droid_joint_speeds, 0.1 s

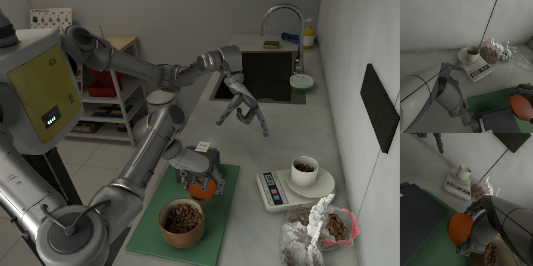R joints 59 41 -61 117 -145 95 -98, 547 -69 75, 0 0 -100, 100 -9 0, 74, tips 11 6 134, 26 96 136, 6 95 135, -11 46 61. L joints 39 37 -24 109 63 -86 64, 638 130 149, -33 -56 -76, -93 7 36, 85, tips 9 10 133, 28 -143 117, 5 -40 74, -10 -38 68. Torso joints 763. Base. Camera 703 -651 686, -20 80 -57, 98 17 -10

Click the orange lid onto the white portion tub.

[0.30, -0.03, 0.23, -0.26, 0.32, 0.07, -0.23, 0.43, 0.000, 0.000, 0.000, 0.000, 0.000, 0.000, 0.000, 0.000, 0.000, 0.000, 0.000, 0.000, 0.00, 0.00, 0.00, -0.01, 0.00, 0.01, -0.01, 0.18, 0.000, 0.000, 0.000, 0.000, 0.000, 0.000, 0.000, 0.000, 0.000, 0.000, 0.000, 0.000, 0.004, 0.000, 0.000, 0.00]
